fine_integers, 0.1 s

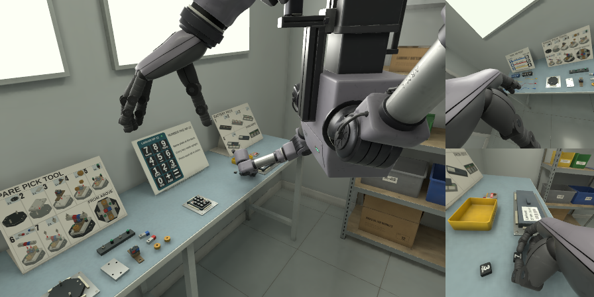R 250 -660 2, 30 -36 -88, -84 -54 -7, 4, tips 15 32 108, 22 59 110, 5 43 74, -11 40 66, -27 38 60. L 411 317 631, 0 0 -100, -100 0 0, 96, tips 15 12 123, 26 -105 124, 5 -106 125, -16 -106 122, -40 -102 103. Base. Camera 306 742 759, 5 -92 -39, -100 -4 -3
25040,-66042,208,25213,-14079,6791,379,1515,3241,10836,2196,5911,10994,500,4329,7398,-1132,4023,6581,-2706,3768,5960,41089,31689,63096,22214,-22213,2,9600,1503,1196,12309,2592,-10543,12444,500,-10619,12530,-1612,-10641,12165,-3973,-10205,10317,0,0,0

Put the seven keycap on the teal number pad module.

25042,-66026,168,25215,-14081,6789,17,1617,3463,10651,2196,5623,10710,500,4329,7098,-1132,4023,6281,-2706,3768,5760,41085,31690,63089,22215,-22214,1,9600,1500,1194,12310,2592,-10539,12445,500,-10616,12531,-1612,-10642,12165,-3973,-10203,10318,4,1,1
